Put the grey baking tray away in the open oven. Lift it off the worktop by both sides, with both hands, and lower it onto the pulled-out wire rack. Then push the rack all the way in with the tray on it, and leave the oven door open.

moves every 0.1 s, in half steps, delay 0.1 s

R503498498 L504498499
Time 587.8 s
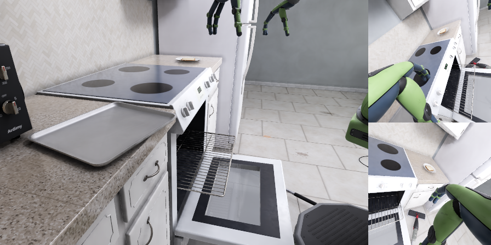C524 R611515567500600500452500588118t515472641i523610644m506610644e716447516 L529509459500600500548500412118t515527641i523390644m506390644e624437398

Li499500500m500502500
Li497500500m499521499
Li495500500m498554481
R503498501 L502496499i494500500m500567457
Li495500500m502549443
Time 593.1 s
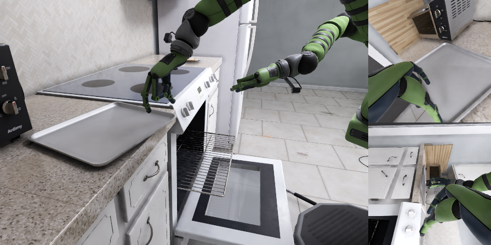C524 R542559460423548542442476422020t516516647i515565643m506535580e666512522 L477559417491599509562498579055t515508643i515409644m506467581e583456423

R464520452519478507500e476628485 L485524477499470506500
R472516461515482505500e482572476 L488518482499476503500
R485510474e491532482 L494510487
L498504494e488512500
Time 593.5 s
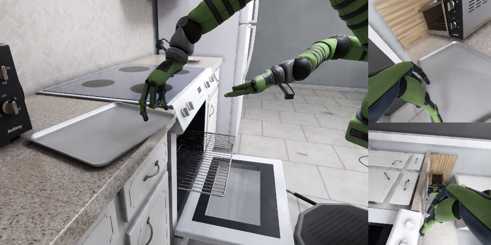C524 R536562453418542538451483415020t516516647i515565643m506535580e663528520 L475563414488599507550500587055t515508643i515409644m506467581e579460426

R498500494
hold
hold
hold
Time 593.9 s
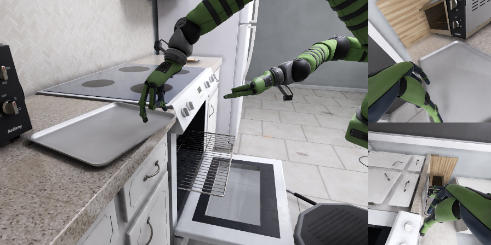C524 R536562453418542538452483414020t516516647i515565643m506535580e662528519 L474563414488599507549500587055t515508643i515409644m506467581e579460426

hold
hold
R504496499 L505496497
R506494498 L505494497
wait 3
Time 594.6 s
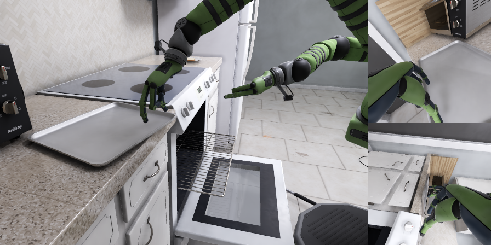C524 R536562453418542538452483414020t516516647i515565643m506535580e662527519 L475563414488599507549500587055t515508643i515409644m506467581e579460425

hold
L506504501
L510514501
L514526503
L517532503
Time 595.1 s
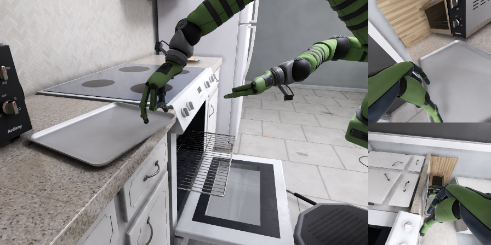C524 R536562453418542538452483414020t516516647i515565643m506535580e662527519 L475565414488599507549500587055t515508643i515409644m506467581e579460426

L520530506
L524524508
L524514508
L525506505
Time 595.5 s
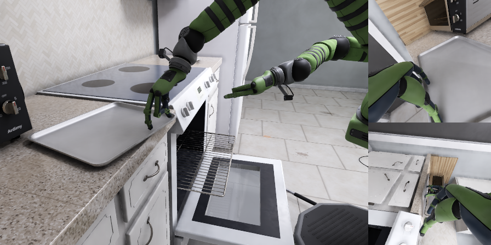C524 R536562453418542538452483414020t516516647i515565643m506535580e662527519 L478569415488599507549500587055t515508643i515409644m506467581e579460427

L526500502
L529498500
L536496500
L545498499
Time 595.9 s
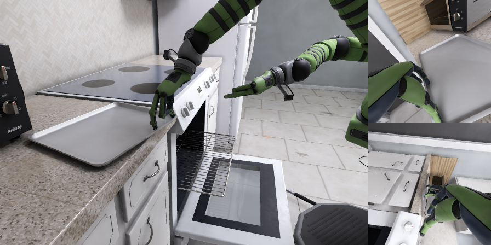C524 R536562453418542538452483414020t516516647i515565643m506535580e662527519 L482570415488599507549500587055t516508643i515409644m506467581e581458427

L555496500
L563498501
L572498500
L577498500t499502500
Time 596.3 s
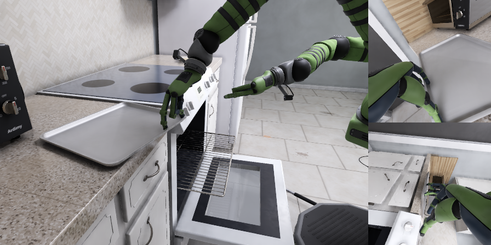C524 R536562453418542538452483414020t516516647i515565643m506535580e662527519 L492570415488599507549500587055t515508643i515409644m506467581e586454426

L574498499
L568498498500500500500
L558498498
L549498499t500498501i500504500
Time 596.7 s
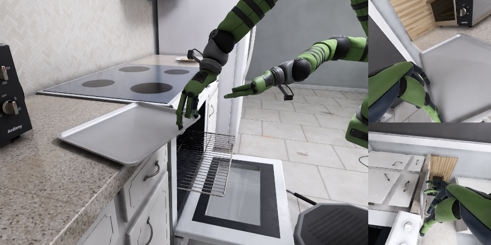C524 R536562453418542538452483414020t516516647i515565643m506535580e662527519 L501570415488599507549500587056t515509644i515409644m506467581e592449423

L538498499t500493502i500510499m500500496
L529498500t500487503i500515499
L519498500t500490502i500509499m500500496
Lt500497500i499500500m500500496
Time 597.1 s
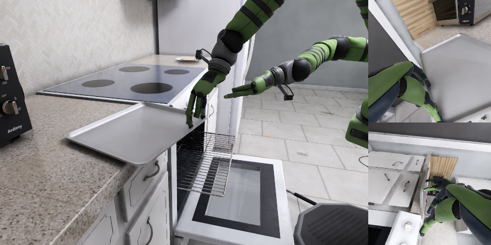C524 R536562453418542538452483414020t516516647i515565643m506535580e662527519 L506570415488599507549500587039t515498646i516422643m506466576e595447421

Lt500503499i500494501m500500496
Lt500505499i500493501m500500496
Lt500505499i500494501m500499496
Lt500505499i500495500m500499499
